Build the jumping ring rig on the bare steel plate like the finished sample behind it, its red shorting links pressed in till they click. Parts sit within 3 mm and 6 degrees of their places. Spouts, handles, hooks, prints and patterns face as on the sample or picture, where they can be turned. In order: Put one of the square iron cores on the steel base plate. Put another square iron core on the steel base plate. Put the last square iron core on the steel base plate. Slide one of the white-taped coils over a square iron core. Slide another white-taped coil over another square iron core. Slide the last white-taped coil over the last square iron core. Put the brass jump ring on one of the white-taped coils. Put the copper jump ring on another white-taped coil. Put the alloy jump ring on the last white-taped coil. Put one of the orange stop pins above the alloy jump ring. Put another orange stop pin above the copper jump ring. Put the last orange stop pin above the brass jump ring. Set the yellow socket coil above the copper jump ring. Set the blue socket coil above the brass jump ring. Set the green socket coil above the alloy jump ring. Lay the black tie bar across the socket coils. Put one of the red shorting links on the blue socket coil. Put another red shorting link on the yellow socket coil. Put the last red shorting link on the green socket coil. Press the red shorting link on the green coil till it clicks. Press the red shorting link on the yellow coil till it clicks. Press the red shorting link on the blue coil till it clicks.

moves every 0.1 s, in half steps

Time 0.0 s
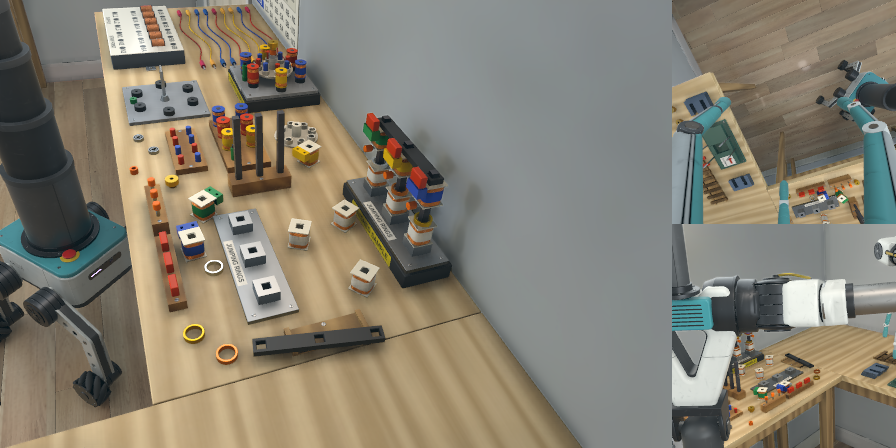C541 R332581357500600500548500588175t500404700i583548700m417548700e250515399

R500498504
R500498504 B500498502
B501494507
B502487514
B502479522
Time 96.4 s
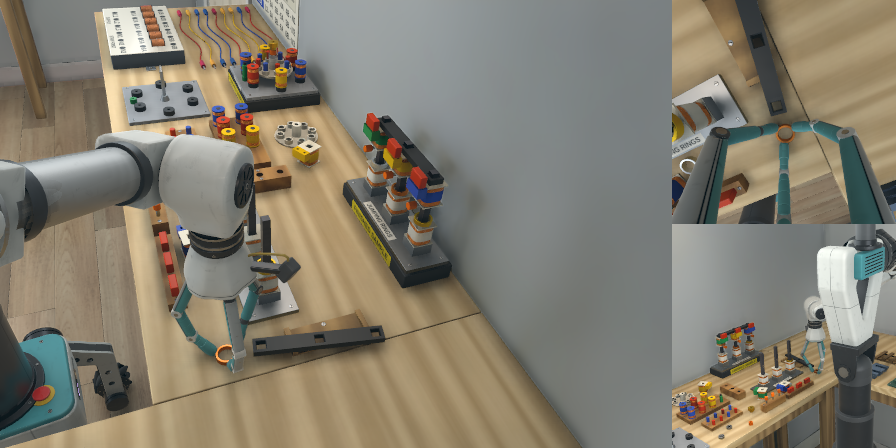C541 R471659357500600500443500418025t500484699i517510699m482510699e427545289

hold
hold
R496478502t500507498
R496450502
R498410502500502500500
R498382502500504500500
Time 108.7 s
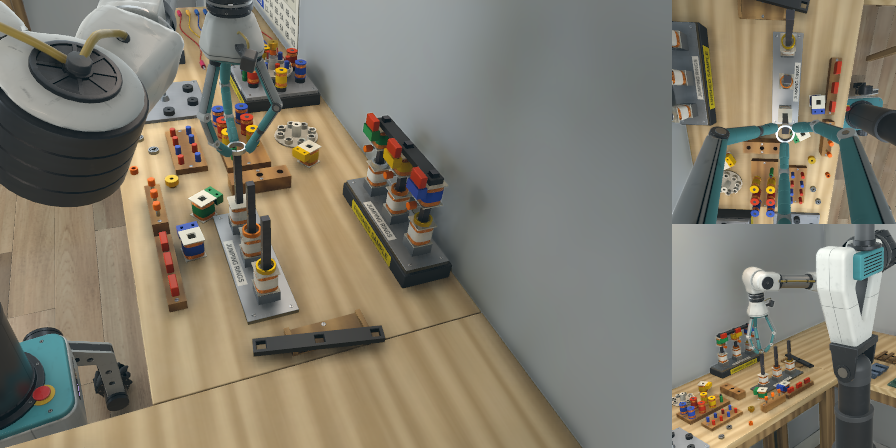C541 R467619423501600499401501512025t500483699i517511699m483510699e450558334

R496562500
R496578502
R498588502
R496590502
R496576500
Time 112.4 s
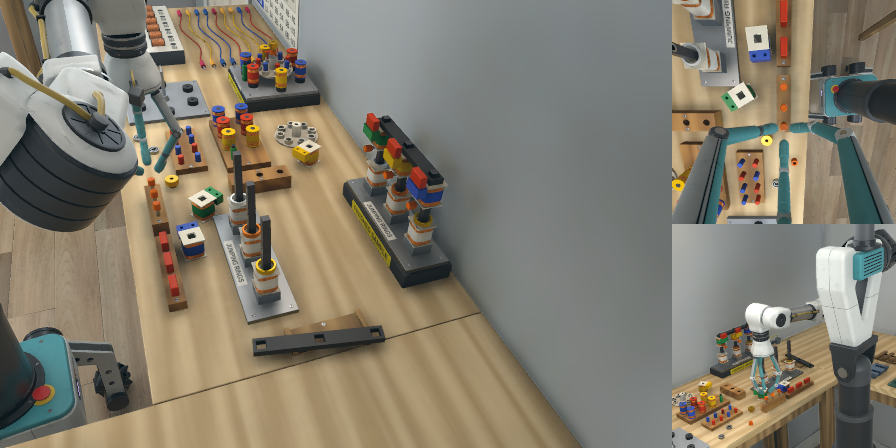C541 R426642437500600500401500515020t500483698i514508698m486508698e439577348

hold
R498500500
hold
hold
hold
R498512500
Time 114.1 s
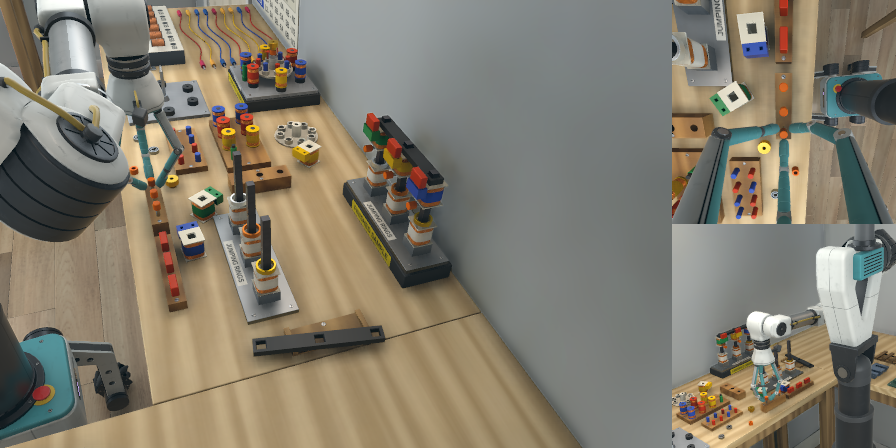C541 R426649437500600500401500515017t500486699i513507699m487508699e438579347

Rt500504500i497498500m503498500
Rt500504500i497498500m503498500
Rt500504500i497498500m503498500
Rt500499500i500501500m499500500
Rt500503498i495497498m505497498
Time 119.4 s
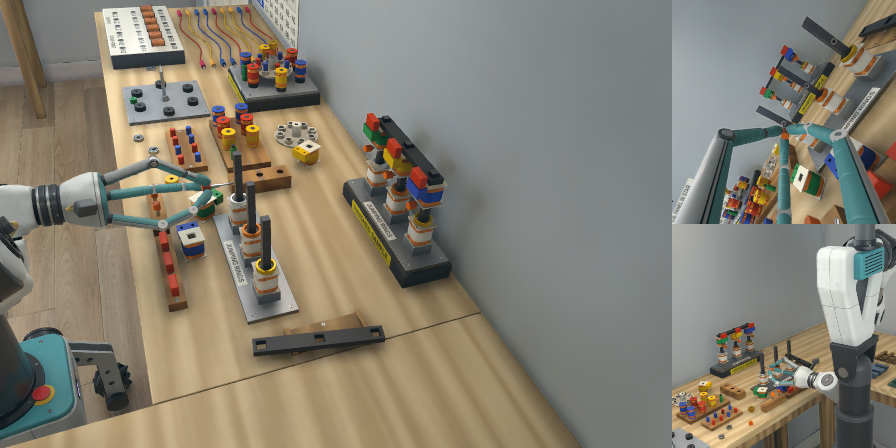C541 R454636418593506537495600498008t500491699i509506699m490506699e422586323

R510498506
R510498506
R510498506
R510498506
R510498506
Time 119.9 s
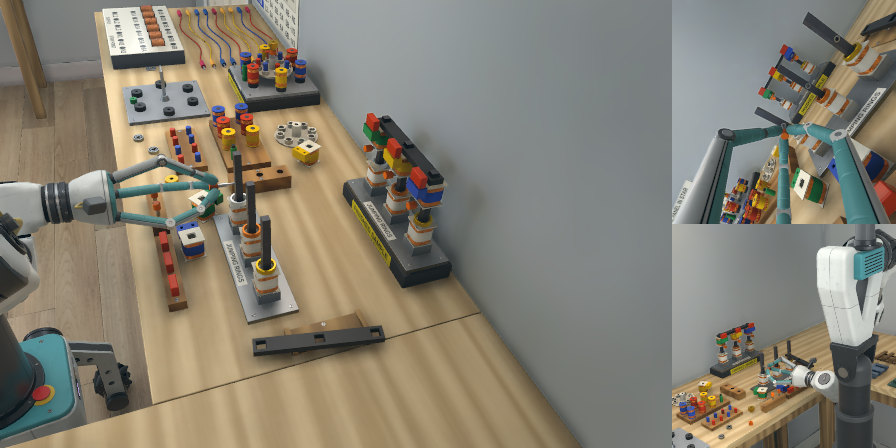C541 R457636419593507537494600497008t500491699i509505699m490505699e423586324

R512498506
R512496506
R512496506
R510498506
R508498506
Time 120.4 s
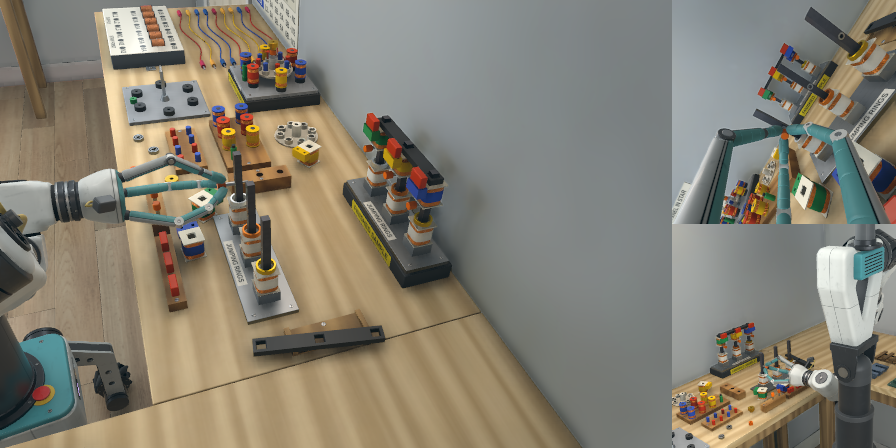C541 R460636420593506537494600497008t500491699i509505699m490505699e424585324

R504498504
hold
hold
hold
Rt500503499i495498498m505498498
Rt500501500i500500501m500500501
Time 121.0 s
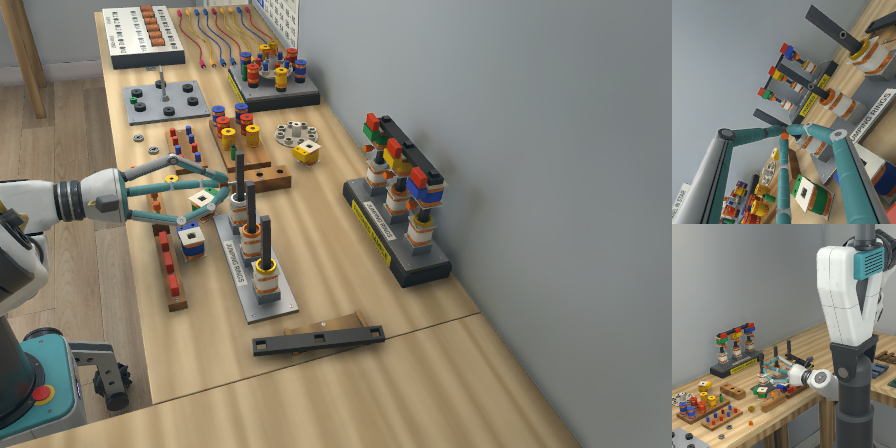C541 R460636420593506537494600497008t500491699i509506699m490505699e424585324

Rt500499500i501500500m499500500
Rt500498500i501501500m499500500
Rt500497500i502501499m498501499
Rt500497500
Rt500496500i503501500m497502500
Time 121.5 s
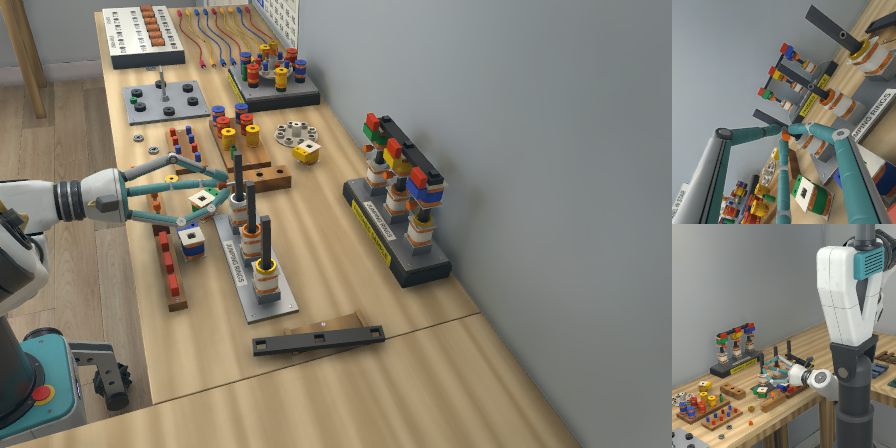C541 R460636420593506537494600497015t500487699i512507699m487507699e424585324

Rt500496500
Ri502501500
hold
Ri501501500
Rt500499501
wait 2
Ri500500501
hold
R490498498
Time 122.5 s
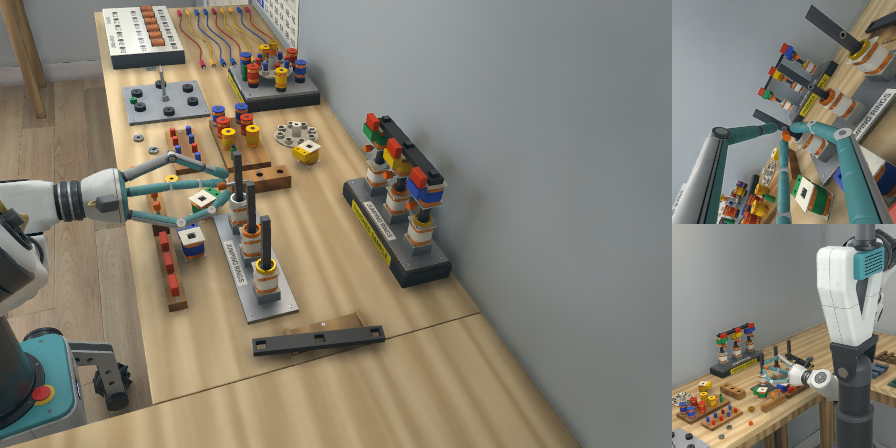C541 R460636420593506537494600497022t500482700i515509700m485508699e424585324

R476498494498500502500
R464498494496500510500
R460496498490500524500
R464494506486500536500e508482478
R468494510484500542500
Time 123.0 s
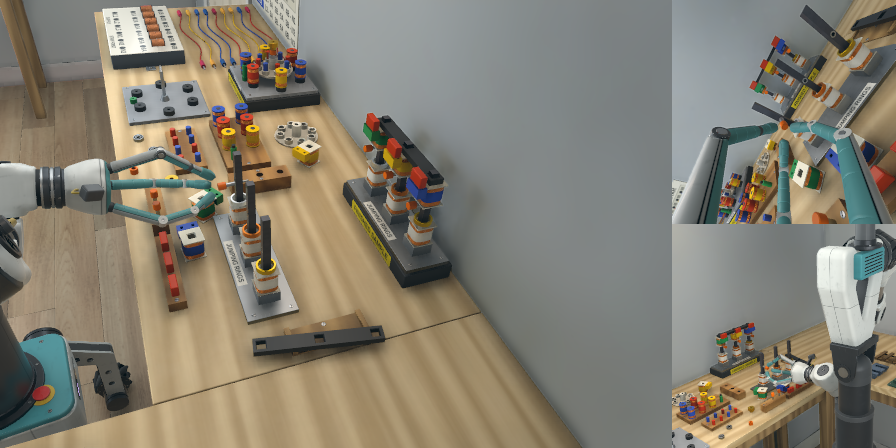C541 R454637419591522536480598492022t500482700i515509700m485508699e423584321

R472494514484500542500
R472494514484500542500
R474494514484500542500
R474494516484500542500
R474496516482500542500
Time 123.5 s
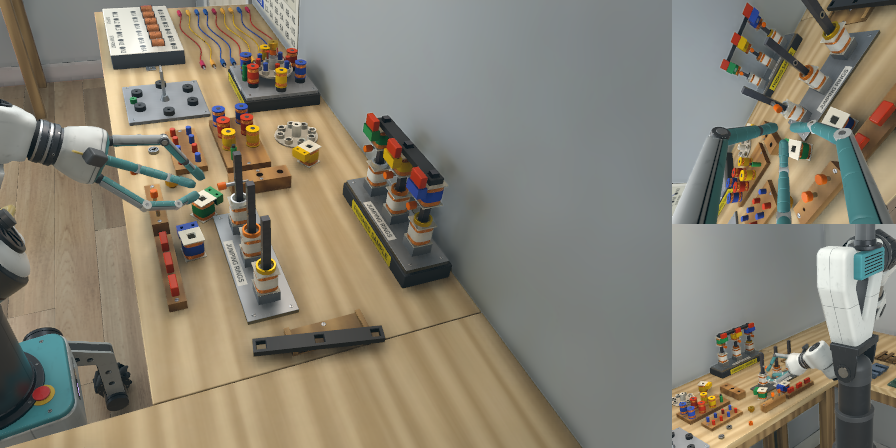C541 R448638422579553531451585481022t500482700i515509700m485508699e426581320

R474496516482500542500
R476496514482500544500e526482512
R476496514484500544500
R478496516484500544500
R476498516484500542500
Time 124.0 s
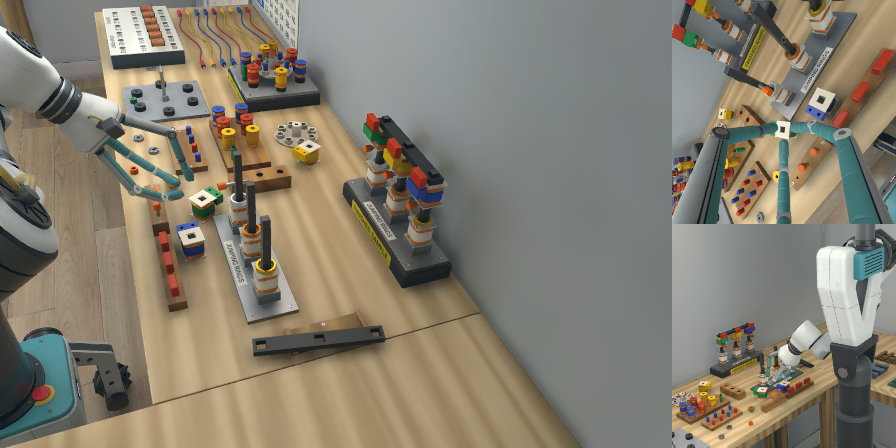C541 R442640424558578523427562471022t500482700i515509700m485508699e430579323

R476498516484500542500
R476498516482500542500
R478500516482500544500
R478500516482500544500
R478500514482500544500
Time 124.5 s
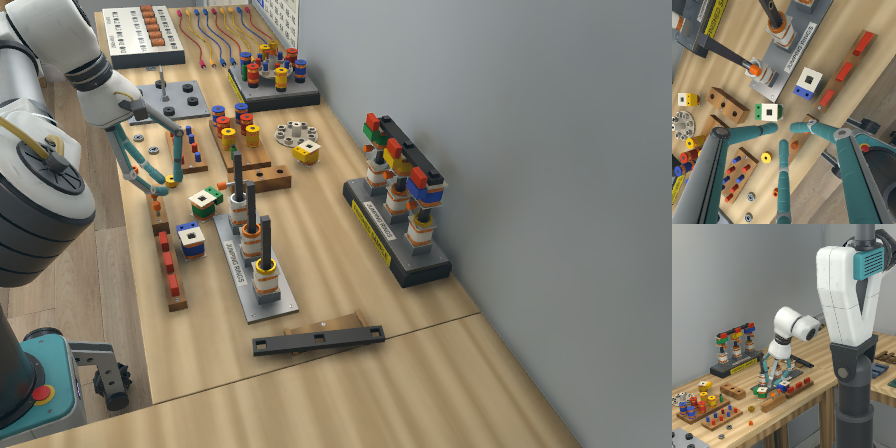C541 R436641427530595512412532465022t500482700i515509700m485508699e436576330

R478500514482500544500
R478502516484500542500t500498500i502501500m498502501
R478502516484500540500
R482502512488500532500m498501500
R488498508492500520500
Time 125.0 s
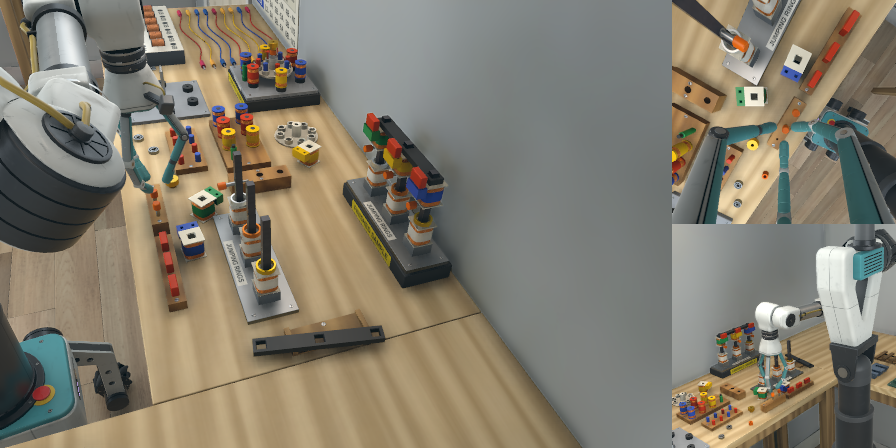C541 R430642429502600501407503463026t500481700i517510700m483510700e440574338

R494498502
hold
hold
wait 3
R496514502
R496528502
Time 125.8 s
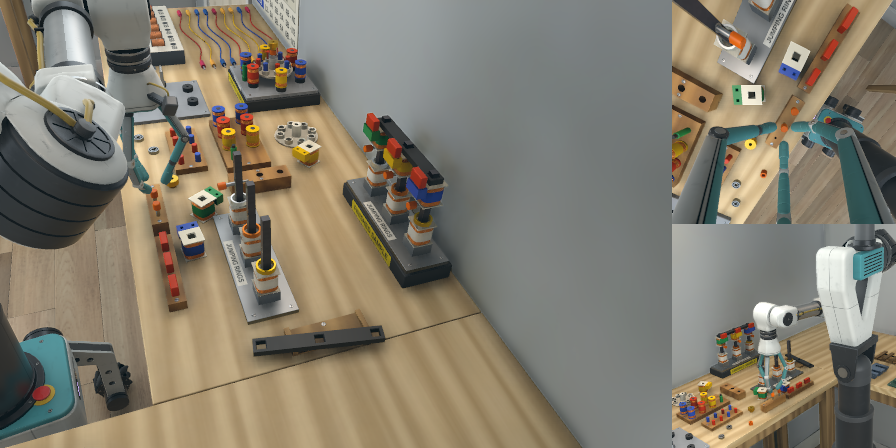C541 R430643429500600500407500463026t500481700i517510700m483510699e441573339

R496538502500502500500
R498532502
R498522502
hold
hold
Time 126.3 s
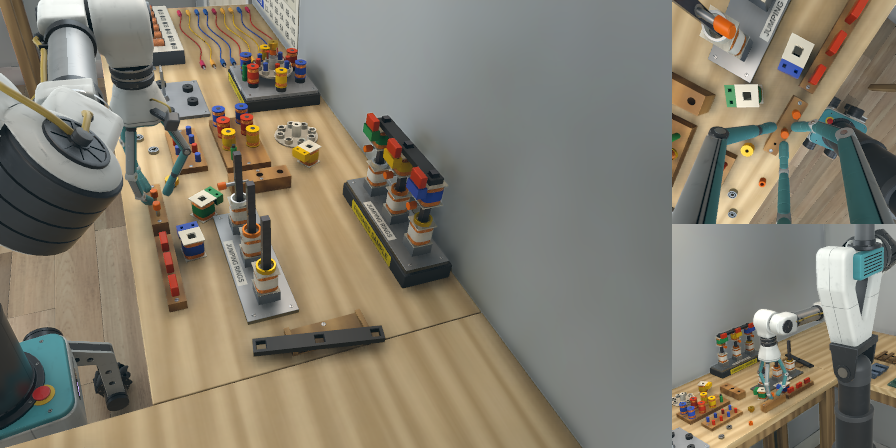C541 R429649429500600500407500464026t500481700i517510700m483510699e439576339

Rt500504500i497498500m502499500
Rt500506500i495497500m504498500
Rt500506500i495497500m504498500
Rt500506500i495497500m504498500
Rt500506500i495497500m504498500
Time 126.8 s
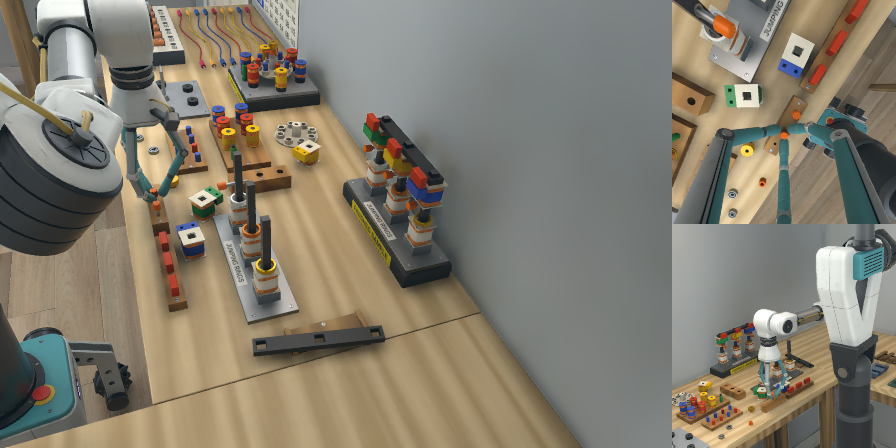C541 R429649429500600500407500464012t500489700i510506700m488507699e439576339

Rt500506500i495497500m504498500
Rt500501499i499499499m504497500
Rt500505498i494496497m505497498
Rt500509496i488493495m510494496
Rt500508498i491495497m507496497
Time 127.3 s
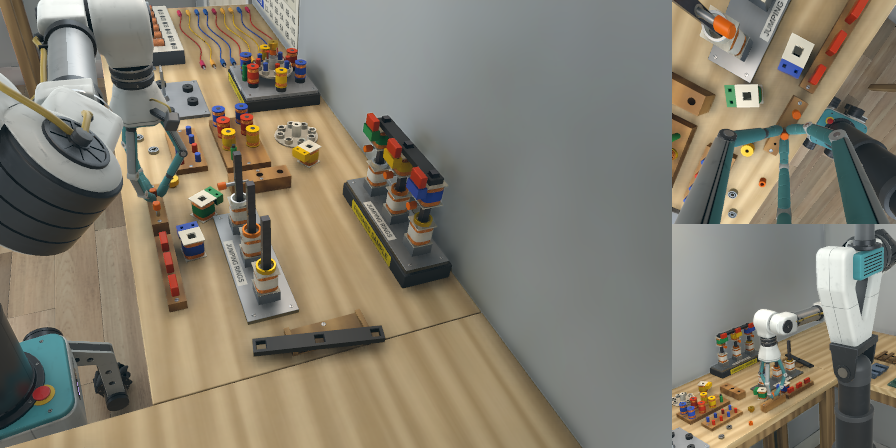C541 R430649429500600500407500464008t500491699i509505700m490506700e439576339

Rt500507498
hold
Rm507495497
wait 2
R498478500
R498460500
R498446500500500498500
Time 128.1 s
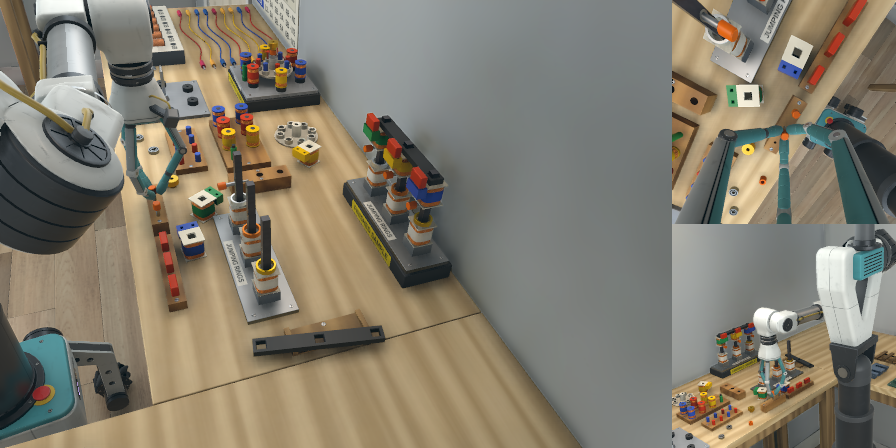C541 R430646429500600500407500464008t500491700i509505700m490506700e440575339

R498448496502500492500
R506462484506500480500
R514478472512500468500
R518492462514500460500
R516496460516500456500
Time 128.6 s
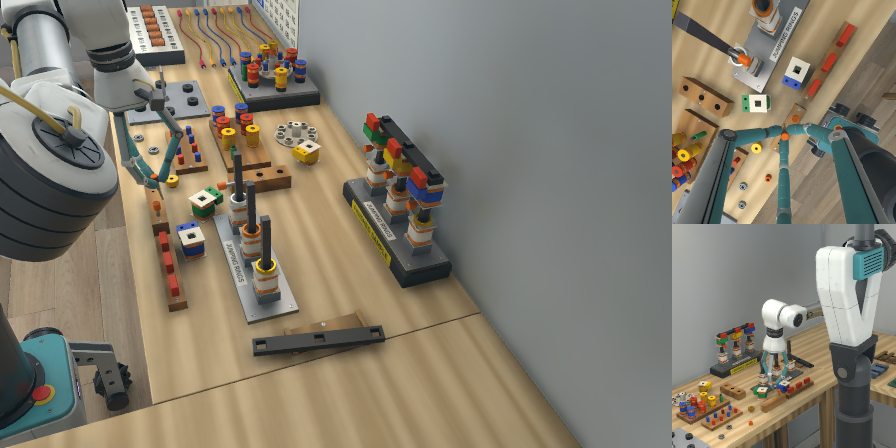C541 R433639426516599506408517465008t500491700i509505700m489506700e439573333

R516498462516500454500
R518498462518500454500
R518500464518500454500
R518500462518500456500t500506498m508496497
R518500464516500454500
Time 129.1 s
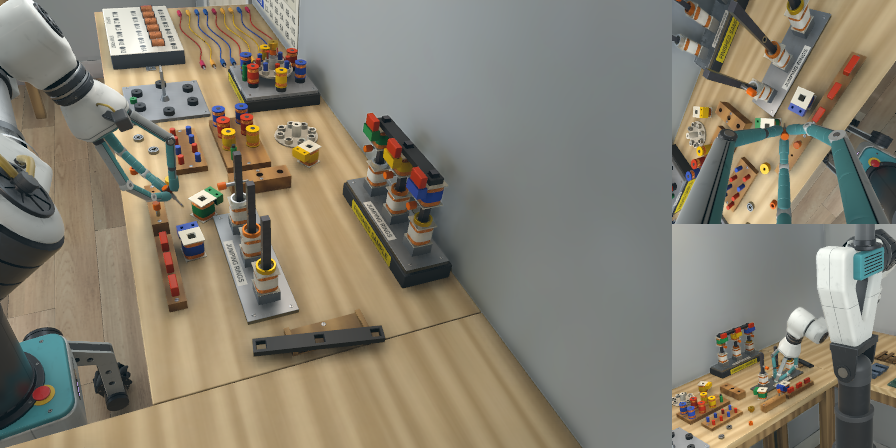C541 R439639418546587518419550469008t500491700i509505700m490506700e433574320

R520502462516500454500
R520502464518500454500i490495496m508495496
R522502462518500454500
R522502464518500454500
R522504464516500454500i492495497
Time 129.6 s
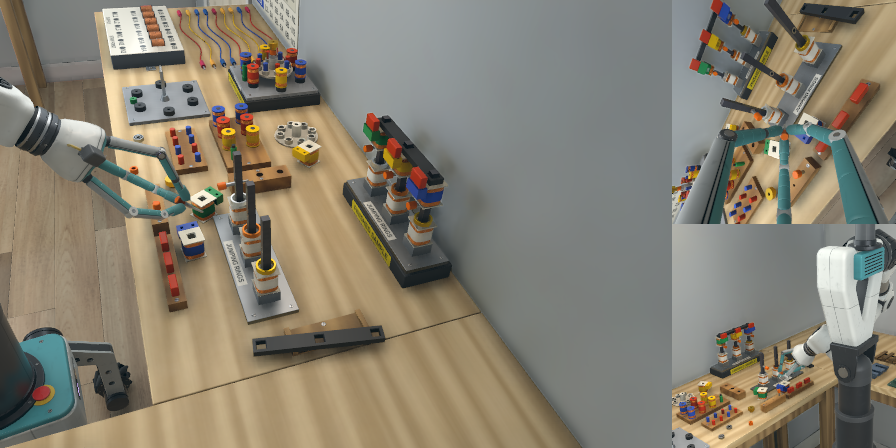C541 R446638410572564527440577477008t500491700i509505700m490506699e425574309

R522504466518500454500
R522504464518500454500
R524504464518500454500
R524504464516500456500
R526504464516498456500e494504498
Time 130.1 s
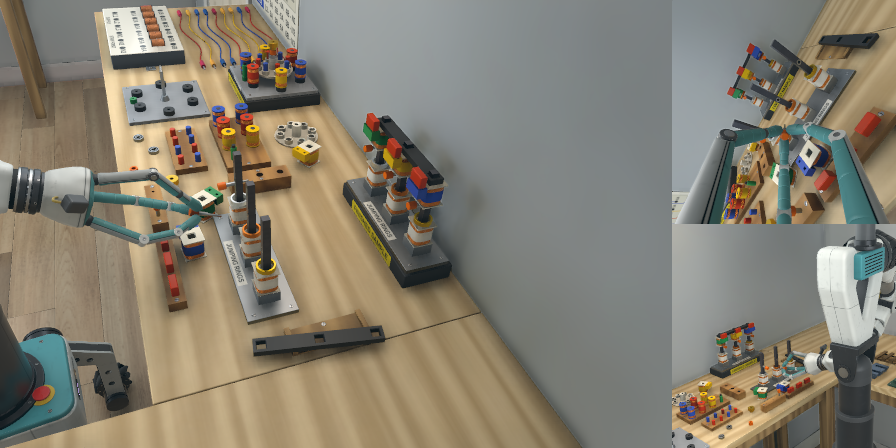C541 R453637403588533533469594488008t500491700i509505700m490506699e421576305

R528504466518500456500
R530506476518500456500
R526506486516500460500
R516502494510500472500
hold
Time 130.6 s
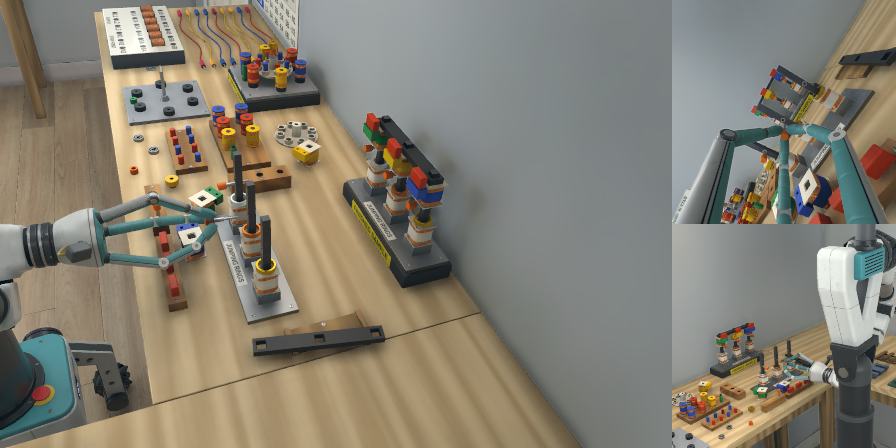C541 R459637398593502536498600500008t500491700i509505700m490506699e419580309

hold
hold
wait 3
R500498502
R504496500498496504500
R508494500498496506500
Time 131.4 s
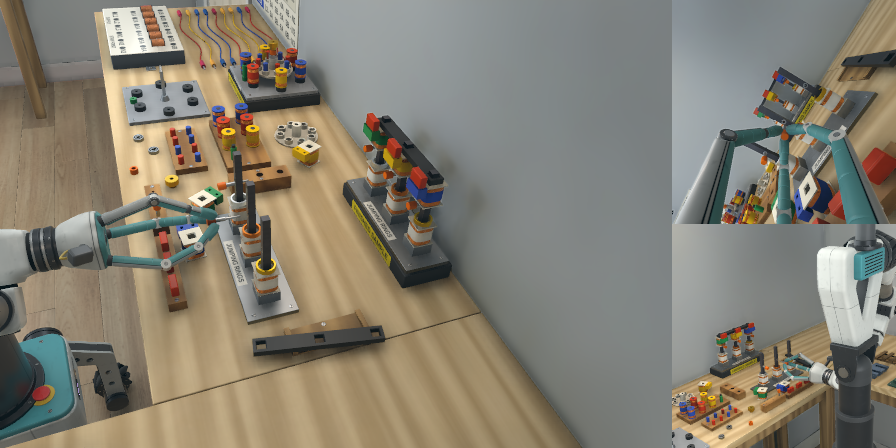C541 R459637398593501536499600500008t500491700i509505700m490506699e419580309

R510494500498494506500
R510494502
R510496506498498502500
R510496506
R510498506
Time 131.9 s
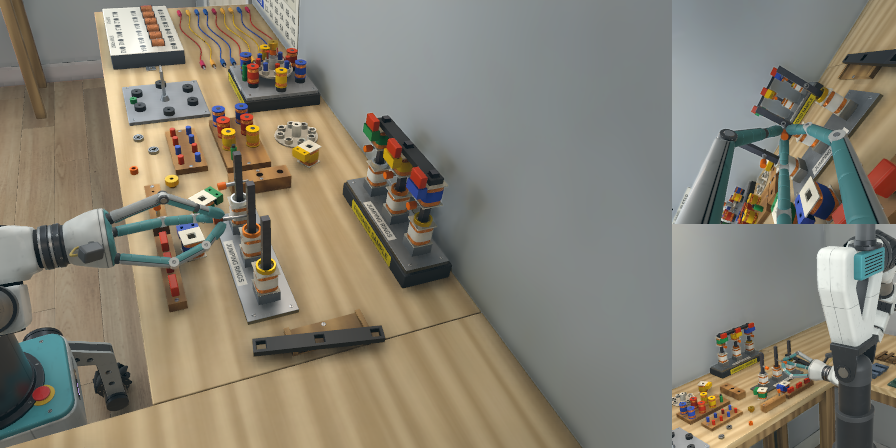C541 R462636399592504538496600499008t500491700i509505700m490506699e421577307

R510498506
R510498506i491496497m508496498
R512498506
R498498500t500507498i489495496m509495497
Rm511494496
